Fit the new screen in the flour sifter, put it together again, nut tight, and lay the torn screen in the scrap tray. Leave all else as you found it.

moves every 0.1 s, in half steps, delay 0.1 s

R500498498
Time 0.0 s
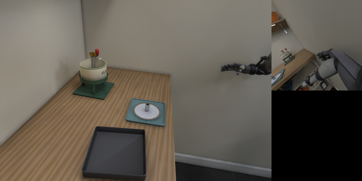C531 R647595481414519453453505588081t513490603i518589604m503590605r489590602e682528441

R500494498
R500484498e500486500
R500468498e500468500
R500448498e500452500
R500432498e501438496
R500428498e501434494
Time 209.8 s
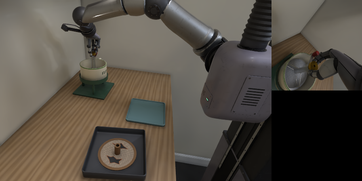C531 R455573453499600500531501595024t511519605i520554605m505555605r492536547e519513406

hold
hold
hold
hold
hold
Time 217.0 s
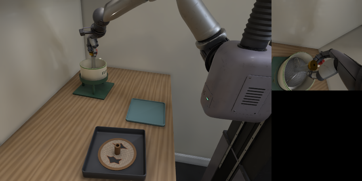C531 R456573453501600500439501579033t513515604i521561605m505562605r492536548e533496412

R498498494498356501500r500499505
R499496496499356503500i499501500r500499504
R499494498499356503500r500499504
R501492504499356503500
R501492509499358503500
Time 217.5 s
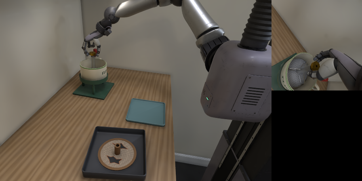C531 R455573451502600501400502496034t513516605i520563605m506562605r492534555e548504449

R503494512497358502500
R506498508497360502500
R504498502496374501500
R503500498497396502500
R501498494497430502500
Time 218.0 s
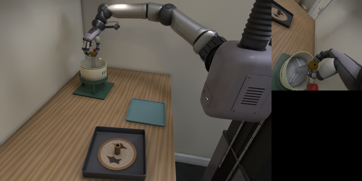C531 R455573453501600502441502420034t513516605i520563605m506562605r492534555e540525458

hold
hold
R503498498500494500500
hold
hold
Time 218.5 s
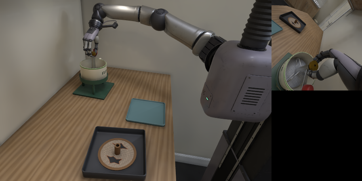C531 R455573453500600500461500408034t513516605i520563605m506562605r492534555e532530452

hold
R503498498500502500500t500505500i500496500m500496500
R503498498500504500500m500495500
R503498498500506500500t499505500i500496500m500495500
R502498499500508500500t499505500i500496500
R501498497500508500500t499500500i500496500m500500499
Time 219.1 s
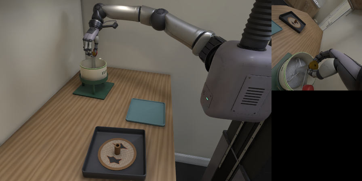C531 R455573453500600500460500408027t513520605i520559605m506559605r492534555e532530453

R501498497500514500500t500501499i501500500m500499499
R501498497500532500500t501506498i500499499m500496499
R502498499500558500500t501512497i499497499m500494499r500500497
R503498498501588502500t501511498
R503498498501614502500i499496499
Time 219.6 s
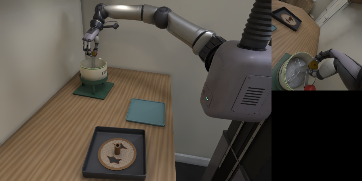C531 R455573453501600500447501415024t513521604i520558605m506558605r492534555e536527456

R502498496501630502500i499495499r500500498e583428520
R501498494499636503500t501510498i499494499m499494498r500500498
R501500494498638504500t501512497r500500498
R501500494498640504500t501513497i499494499m500493498r500500498
R502498499498642504500m500494498r500500498
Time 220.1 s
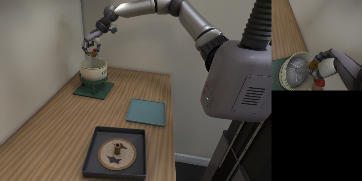C531 R455573453501600502402502480023t512522605i520557605m505558605r492534551e549512458

R503496501499644503500t504513497r500501498
R502496503502644503500r500501498
R501496502502644503500
R500498500504644502500
R500498500504642502500i499493498r500501499e420552383
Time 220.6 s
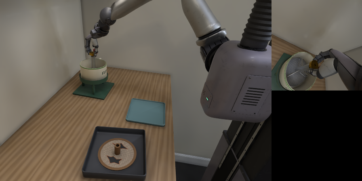C531 R455573453501600499425501567023t514522605i520558605m505558605r492535548e538494423

R499498498503642501500
R501498497501638502500t499513496m500496499
R502498496501622502500
R502498496500600500500
R504498495500566500500
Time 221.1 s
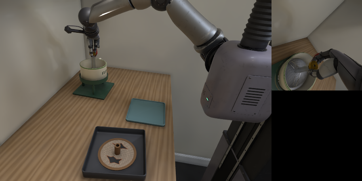C531 R455573453500600500508500600023t512520605i520556605m505556605r492536547e524506407

hold
R505498497500516500500
Rt503515496i499496499
R503498498
hold
